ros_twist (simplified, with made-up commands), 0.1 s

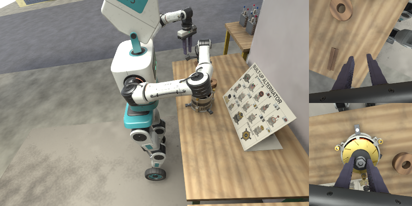R 414 -7 187, 0 1 -100, 28 96 1, 32. L 358 299 248, 0 0 -100, -82 -58 0, 33. Base. Camera 257 -817 887, -14 69 -71, 99 3 -16

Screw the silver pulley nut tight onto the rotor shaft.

right_twist: {linear: {x: -0.005, y: 0.002, z: 0.001}, angular: {x: -0.01, y: -0.07, z: 1.93}}
right_gripper: {position: 0.032}
left_twist: {linear: {x: 0.000, y: 0.000, z: 0.000}, angular: {x: 0.00, y: 0.00, z: 0.00}}
left_gripper: {position: 0.033}
cmd_vel: {linear: {x: 0.000, y: 0.000}, angular: {z: 0.00}}
